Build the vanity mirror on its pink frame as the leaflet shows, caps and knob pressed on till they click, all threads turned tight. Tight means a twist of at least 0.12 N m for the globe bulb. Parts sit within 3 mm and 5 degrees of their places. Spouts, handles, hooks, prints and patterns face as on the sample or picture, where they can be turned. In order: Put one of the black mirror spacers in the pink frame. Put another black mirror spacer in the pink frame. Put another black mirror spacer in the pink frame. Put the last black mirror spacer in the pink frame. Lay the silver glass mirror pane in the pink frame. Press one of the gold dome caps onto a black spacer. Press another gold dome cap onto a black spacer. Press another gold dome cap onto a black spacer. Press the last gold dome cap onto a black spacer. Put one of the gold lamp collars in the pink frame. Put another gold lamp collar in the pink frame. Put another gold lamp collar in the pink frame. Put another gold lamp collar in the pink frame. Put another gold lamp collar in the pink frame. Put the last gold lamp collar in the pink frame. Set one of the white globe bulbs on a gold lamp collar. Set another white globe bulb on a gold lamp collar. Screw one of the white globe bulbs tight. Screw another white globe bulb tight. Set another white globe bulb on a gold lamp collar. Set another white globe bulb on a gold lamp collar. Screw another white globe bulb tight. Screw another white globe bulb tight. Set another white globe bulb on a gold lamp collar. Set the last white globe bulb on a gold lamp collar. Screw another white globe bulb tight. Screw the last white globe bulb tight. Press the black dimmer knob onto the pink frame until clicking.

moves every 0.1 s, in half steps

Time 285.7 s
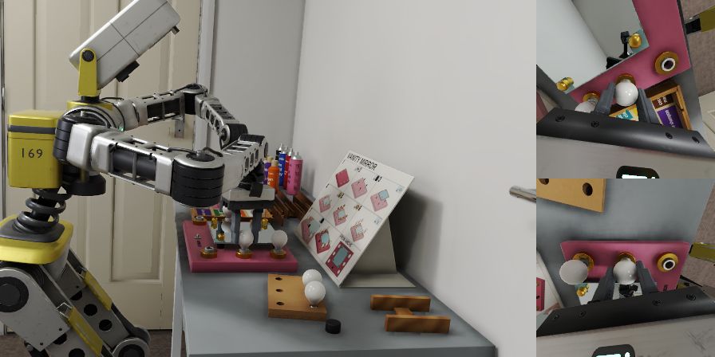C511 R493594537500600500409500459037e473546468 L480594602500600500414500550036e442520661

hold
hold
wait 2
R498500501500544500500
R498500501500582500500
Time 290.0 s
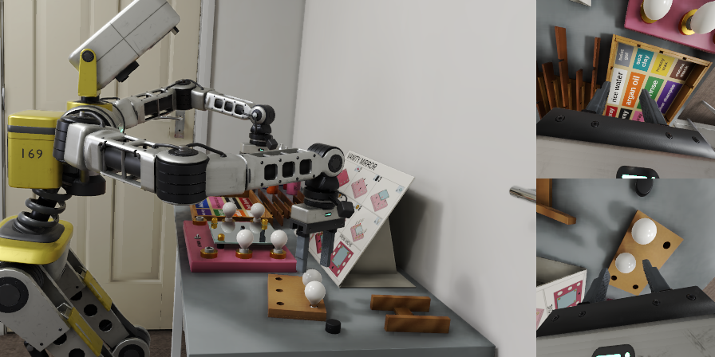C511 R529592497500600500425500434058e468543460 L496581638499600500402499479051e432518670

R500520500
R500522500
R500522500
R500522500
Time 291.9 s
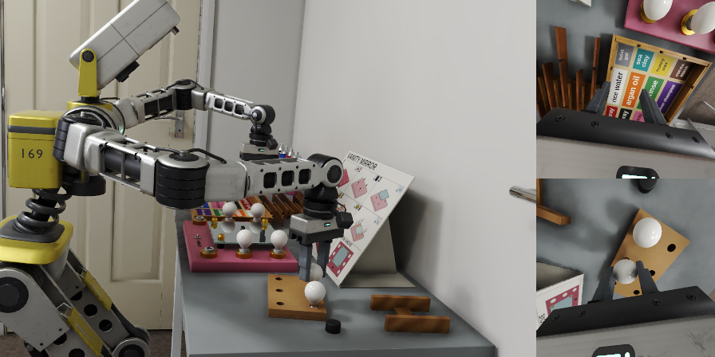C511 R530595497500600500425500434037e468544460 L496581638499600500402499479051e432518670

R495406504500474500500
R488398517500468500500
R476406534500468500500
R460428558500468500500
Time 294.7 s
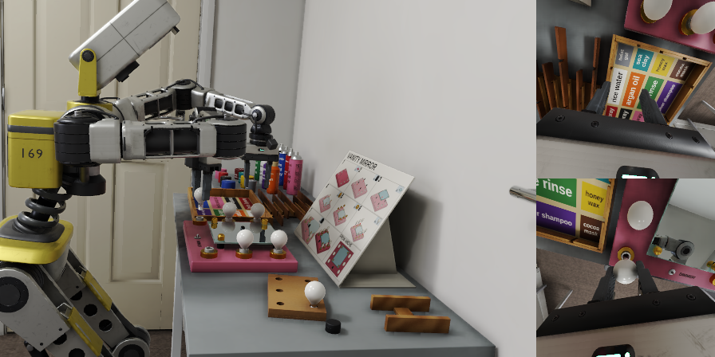C511 R459585597500600500566500425037e480534528 L496581638499600500402499479051e432518670

R502514499
R500508500
R500504500
R500502500
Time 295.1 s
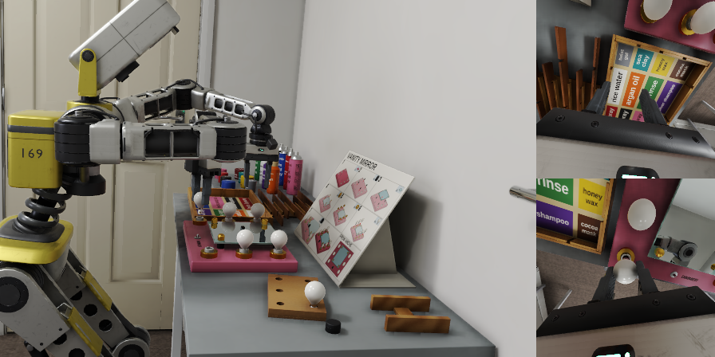C511 R459587597500600500566500425037e480535528 L496581638499600500402499479051e432518670

hold
hold
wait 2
R502504499
R502508499
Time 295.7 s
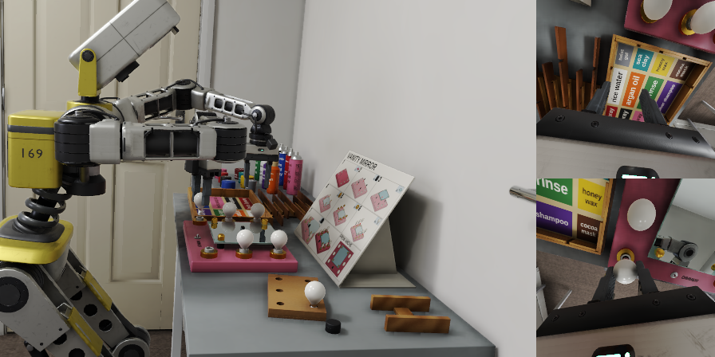C511 R460588597500600500566500425037e480535528 L496581638499600500402499479051e432518670

R502510499
R500510500
R500510500
R500510500
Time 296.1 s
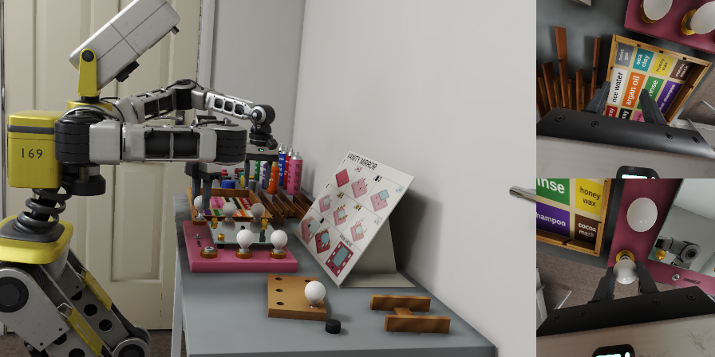C511 R460590597500600500566500425037e480536528 L496581638499600500402499479051e432518670

R500508500
R500508500
R500506500
R500506500
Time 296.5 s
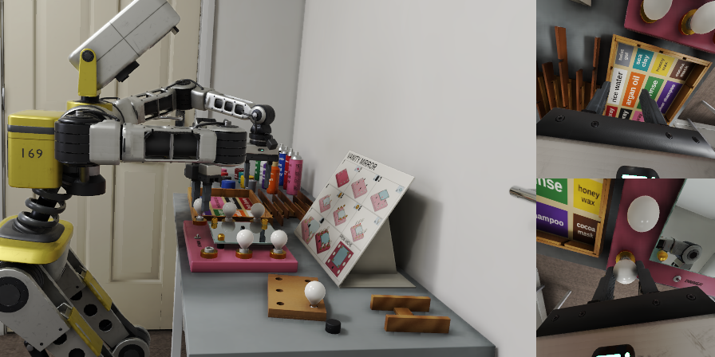C511 R460592597500600500566500425037e480537528 L496581638500600500402500479051e432518670

hold
hold
R502504499500500500521
hold
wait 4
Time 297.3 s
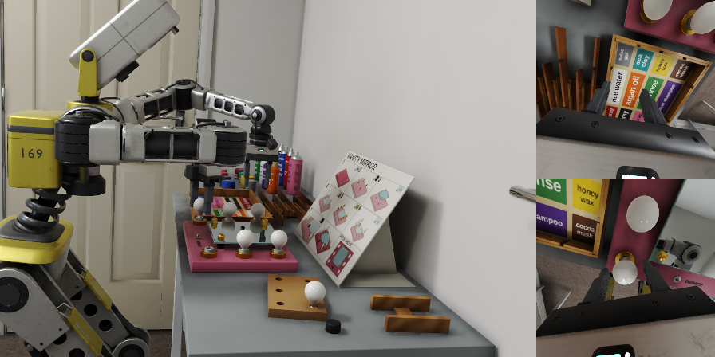C511 R460592597500600500566500425058e480538528 L496581638499600500402499479051e432518670

hold
hold
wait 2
R498480501500498500500
R500458500500494500500
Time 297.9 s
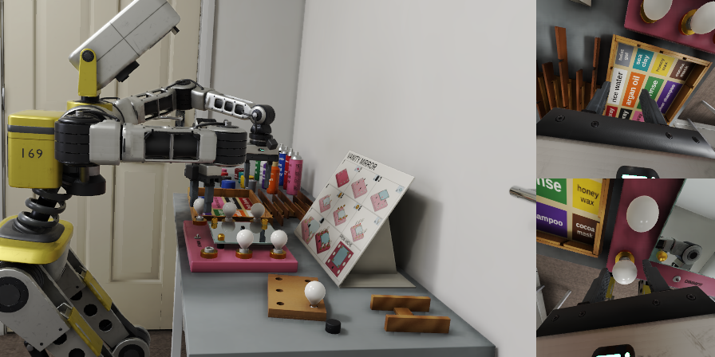C511 R460591597500600500566500425058e480537528 L496581638499600500402499479051e432518670

R502432499500488500500
R505416493500482500500
R512410480500476500500
R522418464500476500500
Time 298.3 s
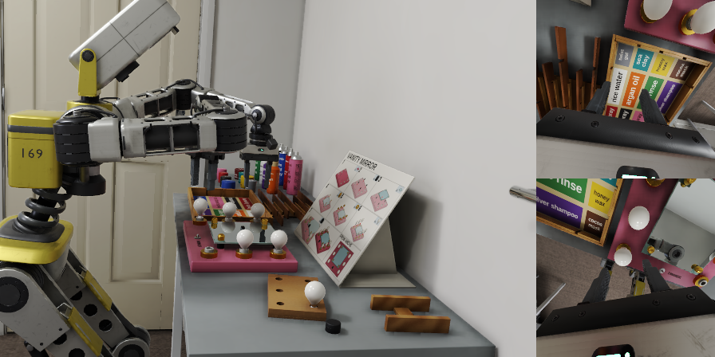C511 R460576596500600500574500432058e480528526 L496581638499600500402499479051e432518670

R536444443500476500500e508462442
R546470427500476500500e510470420
R552494415498476501500e511496409
R554510410498474501500e509516406
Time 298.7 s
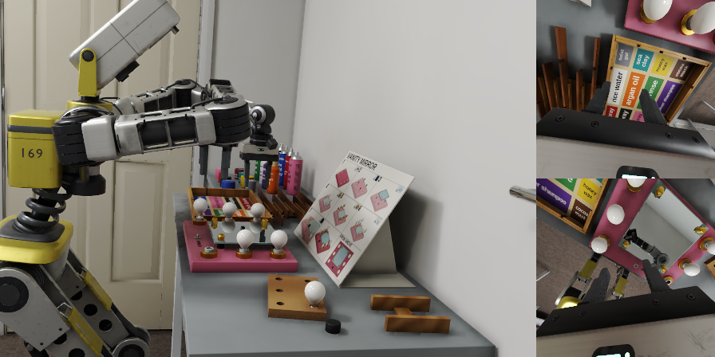C511 R469566583500600501585500447058e482523510 L496581638499600500402500479051e432518670

R555518412500474500500e503522408
R555518412499474498500
R554518410499474498500
R556518411500474500500
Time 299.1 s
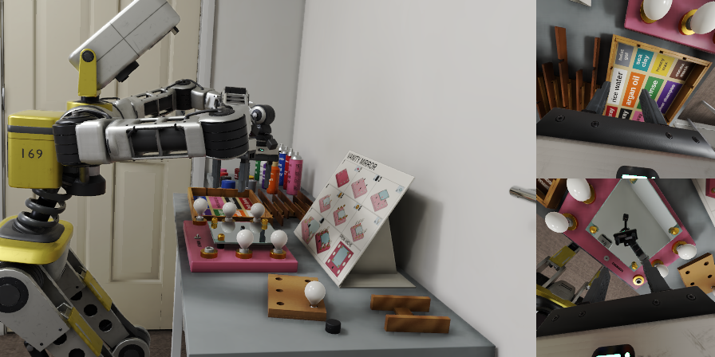C511 R482570561500600500594500467058e481528490 L496581638499600500402499479051e432518670

R556518411500476500500
R555518412498474501500
R552516412497474500500
R555518412499474498500
